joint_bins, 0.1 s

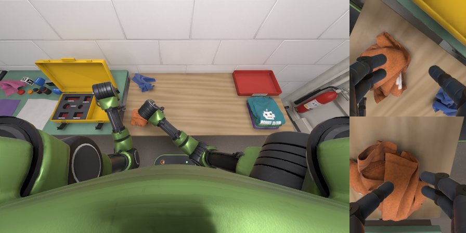R joints -53 11 101 -26 -79 -131, 423 165 112, 1 13 -99, -100 -6 -2, 37, tips 0 -28 146, 12 26 147, -12 26 147. L joints 16 1 127 -9 -89 -169, 470 354 182, 0 0 -100, 86 51 0, 59, tips 0 39 146, 12 -37 146, -12 -38 146. Torso joints 657. Base. Head 0 66. Camera 92 2 839, 40 0 -91, 0 -100 0

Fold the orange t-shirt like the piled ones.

127 127 125 128 131 129 81 128 128 128 128 128 128 128 128 128 128 128 128 128 128 128 121 128 128 128 128 128 128 128 128 128 128 128 128 128 128 128
